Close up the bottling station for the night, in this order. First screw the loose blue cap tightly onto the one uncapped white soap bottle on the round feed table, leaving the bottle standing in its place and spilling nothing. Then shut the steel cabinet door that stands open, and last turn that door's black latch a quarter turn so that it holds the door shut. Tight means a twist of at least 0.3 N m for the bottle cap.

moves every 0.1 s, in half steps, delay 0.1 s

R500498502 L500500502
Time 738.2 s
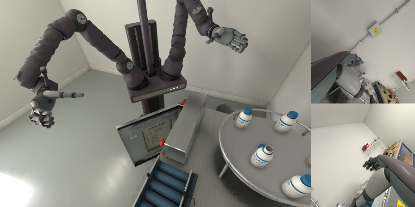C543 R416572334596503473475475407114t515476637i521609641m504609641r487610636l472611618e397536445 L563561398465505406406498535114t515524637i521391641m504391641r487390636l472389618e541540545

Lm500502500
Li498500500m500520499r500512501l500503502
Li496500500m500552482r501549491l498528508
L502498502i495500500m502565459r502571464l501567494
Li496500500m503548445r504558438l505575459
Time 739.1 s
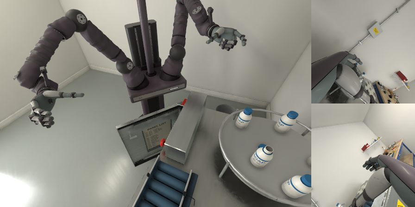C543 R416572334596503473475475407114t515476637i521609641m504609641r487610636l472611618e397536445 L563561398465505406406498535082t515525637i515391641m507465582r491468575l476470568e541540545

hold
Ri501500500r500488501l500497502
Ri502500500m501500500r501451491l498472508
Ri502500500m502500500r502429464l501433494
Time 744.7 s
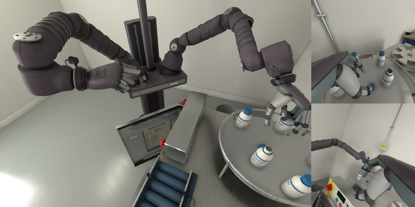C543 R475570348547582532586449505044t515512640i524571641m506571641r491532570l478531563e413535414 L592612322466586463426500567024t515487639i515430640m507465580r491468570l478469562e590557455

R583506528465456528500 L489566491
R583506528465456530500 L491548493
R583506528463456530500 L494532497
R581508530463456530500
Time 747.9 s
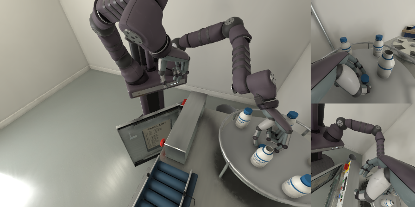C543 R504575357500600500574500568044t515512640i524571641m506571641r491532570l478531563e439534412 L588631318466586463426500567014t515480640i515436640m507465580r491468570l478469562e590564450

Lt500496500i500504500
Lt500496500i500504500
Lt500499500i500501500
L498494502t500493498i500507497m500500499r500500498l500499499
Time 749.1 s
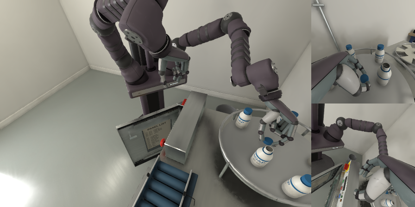C543 R504575357500600500574500568044t515512640i524571641m506571641r491532570l478531563e439534412 L587616318472586458416500554008t515476639i515440640m507465570r491466561l477466555e586557451

L474418499500442498500t501487497i501514495m500499497r500499497l500499497
L470432497500438498500t502485496i502515494
L461448494502436500500t502482496i503517494m500498498r500498498
L457468492502436500500t502481495i503518493l500499500e433512432
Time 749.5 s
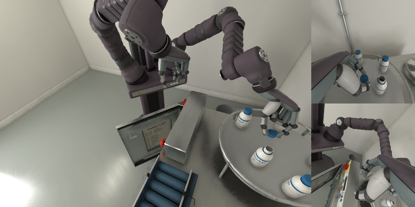C543 R504575357500600500574500568044t515512640i524571641m506571641r491532570l478531563e439534412 L583605317488586451403500523008t515475639i515441640m507464567r491465558l477465552e576551445

L451486489502438500500e430526423
L453498489500442498500
L457502488500448498500
L465502491500460500500
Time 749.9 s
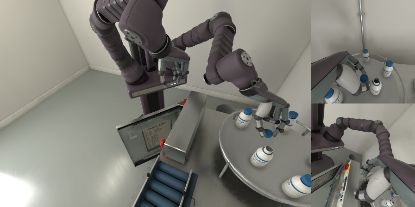C543 R504575357500600500574500568044t515512640i524571641m506571641r491532570l478531563e439534412 L577603315505586450401500490008t515475639i516440640m507463566r491464558l477464552e565555434

L474502497500472500500
L486500499500484500500
L492500501
hold
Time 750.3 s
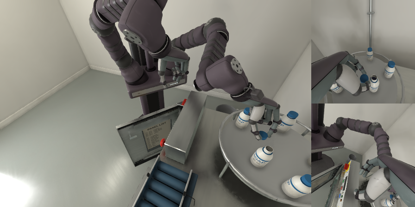C543 R503575357500600500574500568044t515512640i524571641m506571641r491532570l478531563e439534412 L574603314511586451403499477008t515475639i516440640m507463566r491464558l477464552e560557429

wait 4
L500498504
L502498504
hold
hold
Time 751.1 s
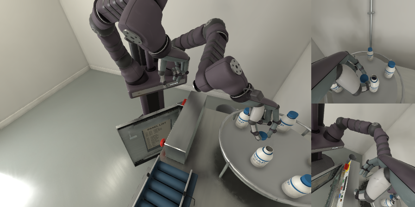C543 R503575357500600500574500568044t515512640i524571641m506571641r491532570l478531563e439534412 L574604314511586451403500477008t515475639i516440640m507463566r491464558l477464552e559558429

hold
L502500498
L503500490
L508504475
L513506465
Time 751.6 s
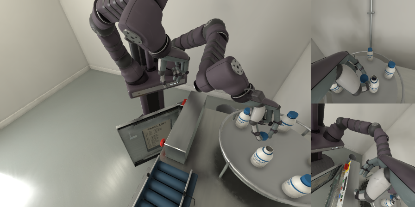C543 R504575357500600500574500568044t515512640i524571641m506571641r491532570l478531563e439534412 L574604313511586451403500477008t515475639i516440640m507463566r491464558l477464552e558559427

L514510460
L513512465
L508514475
L505516487
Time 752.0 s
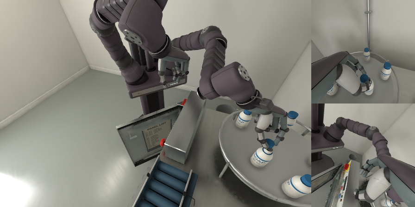C543 R504575357500600500574500568044t515512640i524571641m506571641r491532570l478531563e439534412 L576606307511587451403499477008t515475639i516440640m507463566r491464558l477464552e554564423

L502516496
L500514500
L500512502
L500512502500502500500
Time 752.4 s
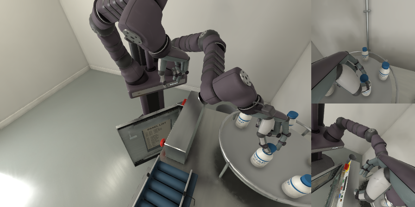C543 R503575357500600500574500568044t515512640i524571641m506571641r491532570l478531563e439534412 L577608305511586451403500477008t516474639i516440640m507463566r491464558l477464552e553567421

L502512502500516500500
L502512502502530500500e547486525
L502510502502542500500e560480536
L502510502502546500500e562484540
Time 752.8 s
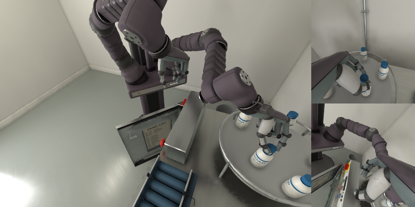C543 R503575357500600500574500568044t515512640i524571641m506571641r491532570l478531563e439534412 L577608305507586450401500487005t518473639i516442639m507463566r491464558l477464552e559564425

L502506504500548500500
L500506504500548500500t498489497i501513496
L500504504500536502500t499496499i500504499
L500492502t500517503i499483504m500501505r500502504l500502504
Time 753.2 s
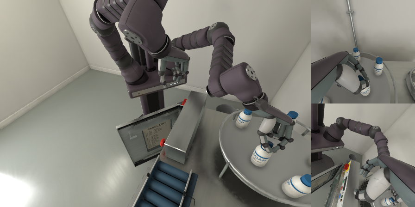C543 R504575357500600500574500568044t515512640i524571641m506571641r491532570l478531563e439534412 L577610304495587450400500510000t517463636i517452636m507463566r491464558l477464552e566562430

Lt499527503i499472504m500501507r500502506l500502505
L498494502500502500500t498526502i499475502m500501507r500502506l500502505
L498492504m500500507r500501507l500502505
L498486504498498500500m500501507r500502506l500502505
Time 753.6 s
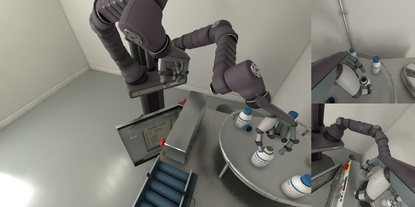C543 R504575357500600500574500568044t515512640i524571641m506571641r491532570l478531563e439534412 L577609304490586451402500519033t516492640i515423640m507464573r491466564l478467558e569561432

L499478506492496501500
L497472510482490502500r500501502
L498472516472484503500m500500501l500500501
L496474521464480504500
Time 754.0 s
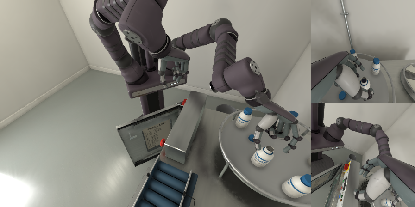C543 R504575357500600500574500568044t515512640i524571641m506571641r491532570l478531563e439534412 L577606305492583445401500515037t515495640i515420640m507465579r491468569l478468562e570558435

L496480519466482503500
L495486515472486503500
L497492510
L497494506492496503500
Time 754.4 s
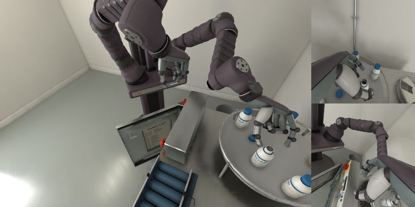C543 R504575357500600500574500568044t515512640i524571641m506571641r491532570l478531563e439534412 L576602307496573432400500506038t516495640i515420640m507465580r491468570l478468563e572555439

hold
L498498502
hold
hold
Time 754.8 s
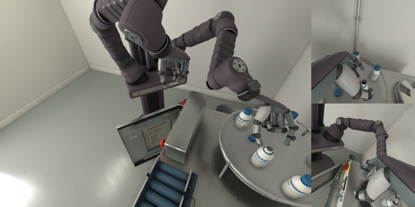C543 R504575357500600500574500568044t515512640i524571641m506571641r491532570l478531563e439534412 L576602307497571429400499504038t516495640i515420640m507465580r491468570l478468563e572554439

Lt499501500i500499501m500500501
Lt499507501i502491502m499498513
Lt500517500i505481501m498488537
Lt500522499i507475500m499448555
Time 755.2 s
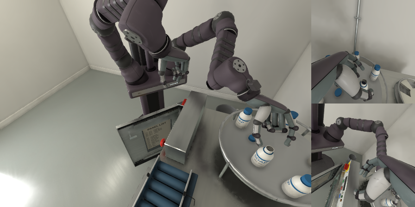C543 R504575357500600500574500568044t515512640i524571641m506571641r491532570l478531563e439534412 L576602307497571429400499504045t515500640i516414642m506465589r491468570l478468563e572554439

Lt500521497i506480498m500434544
Lt500513497m502443519
Lm502471502
hold
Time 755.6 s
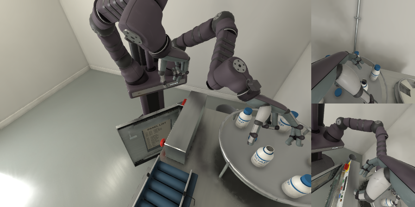C543 R504575357500600500574500568044t515512640i524571641m506571641r491532570l478531563e439534412 L576602307496571429400499504114t515524638i523391640m506396641r491468570l478468563e572554439

Lm500497500
Lm500501500
Li498500500m499518501
Li495500500m498549485
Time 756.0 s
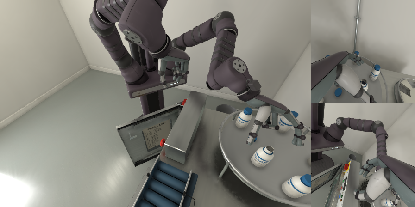C543 R504575357500600500574500568044t515512640i524571641m506571641r491532570l478531563e439534412 L576602307497571429400499504114t515525637i523390640m507391640r491468570l478468563e572554439

Li493500500m499567454
Li494500500m501550448
Lm502521464
hold
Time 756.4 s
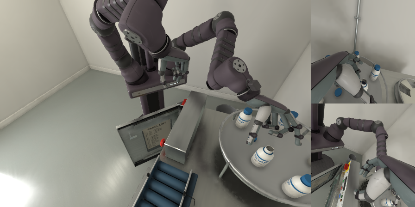C543 R504575357500600500574500568044t515512640i524571641m506571641r491532570l478531563e439534412 L576602307497571429400499504085t515525637i516390640m505460599r491468570l478468563e572554439

Lm500501492
Lm500501494
L500498504500502498500t500490502i500513500
L501498506500508498500t500489502
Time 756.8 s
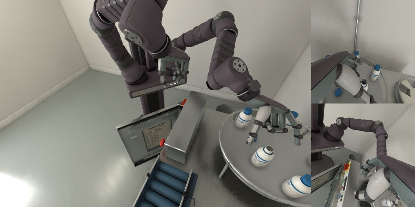C543 R504575357500600500574500568044t515512640i524571641m506571641r491532570l478531563e439534412 L576602307497571429400499504082t515525637i515391640m506465581r491468570l478468563e572554439

L505498510502518496500t500485502i500513500
L508500515503528494500t500489501i500513500
L512500521505540491500i500513500
L511502525507550491500i500513500
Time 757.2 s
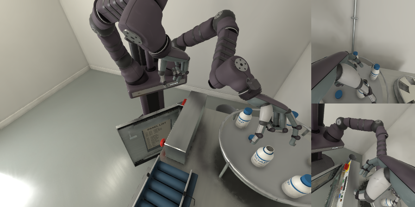C543 R504575357500600500574500568044t515512640i524571641m506571641r491532570l478531563e439534412 L577602308491572431401502515054t515507643i515411640m507465580r491468570l478468563e576552444

L515500527509556491500t500495498i500512500e543494550
L513502527509560489500t500490499i500512500e539496546
L513502527509562489500t500489500i500510500e532498541
L513502527509562489500t500489500i500505500e526500534
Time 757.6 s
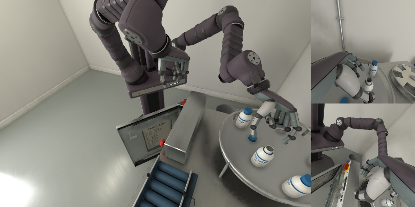C543 R504575357500600500574500568044t515512640i524571641m506571641r491532570l478531563e439534412 L578603313475576441411506545038t515499640i515427640m507465580r491468570l478468563e582551452

L513500527509560489500t500491500i500502500
L513500525507560489500t500493500i500501500
L510502523507560489500t500502500
L508502523507562487500t501500500i500507499m500500498r500500499l500500499
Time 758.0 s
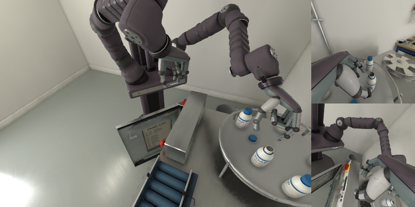C543 R504575357500600500574500568044t515512640i524571641m506571641r491532570l478531563e439534412 L580604317461581456432507573026t515488640i515430640m507465580r491468570l478468563e586552456

L506502523509562487500t500498500i500500501m500500499r500500501l501500500
L507502525509564487500i500498501
L507502525509564489500t500499500i500499500r500500501e531590465
L507502525509564489500t500498500i500499500m500500501l499500500e513584454
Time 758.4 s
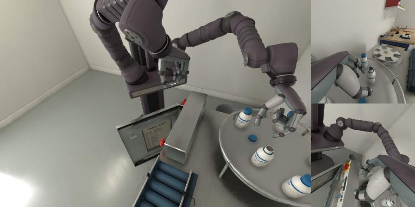C543 R504575357500600500574500568044t515512640i524571641m506571641r491532570l478531563e439534412 L581605322455586475462507592024t515488640i515431641m507465579r491468570l478468562e593564453

L506504523509562489500e494572444
L504506524509560489500e475556436
L504512522507554489500e467544435
L504520518507546491500
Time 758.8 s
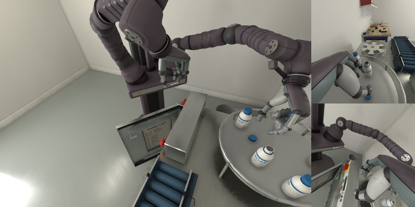C543 R504575357500600500574500568044t515512640i524571641m506571641r491532570l478531563e439534412 L582606326455589495496503600023t515486640i515431641m507465580r491468570l477468562e591574445

L507532513505532493500
L509542509504520496500
L513550505502510498500
L514552503
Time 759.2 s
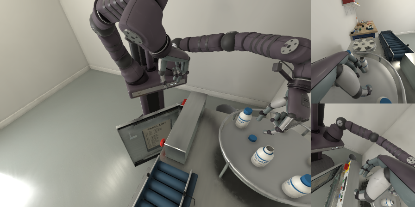C543 R504575357500600500574500568044t515512640i524571641m506571641r491532570l478531563e439534412 L584612329458591506514500599023t515486640i515431641m507465580r491468570l477468562e588579439

L514554501
L512548501
L510540499
L506530501
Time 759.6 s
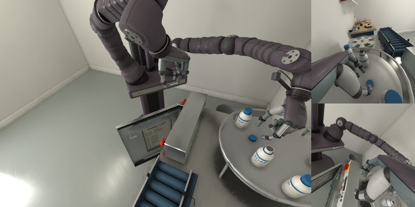C543 R504575357500600500574500568044t515512640i524571641m506571641r491532570l478531563e439534412 L587621328458591506515500599023t515486640i515431641m507465580r491468570l477468562e589583438

L504518502
hold
hold
hold
